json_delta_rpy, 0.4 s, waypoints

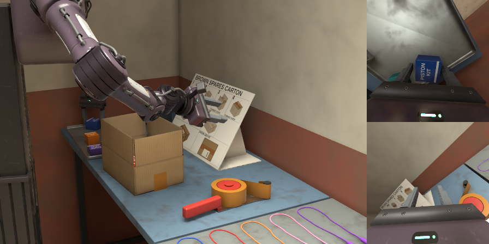R 520 -115 1098, 86 39 -33, 11 -77 -63, 50. L 138 663 853, 1 0 -100, -87 50 -1, 76. Base. Camera 162 -1506 1511, 17 94 -30, 98 -18 -1

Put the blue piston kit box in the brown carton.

{"right": {"position": {"x": 0.1, "y": 0.2, "z": 0.0}}, "left": {"position": {"x": 0.5, "y": 0.0, "z": 0.0}, "grip": 0.47}, "base": {"forward": -0.1, "left": 0.1, "turn_left": 0.0}}
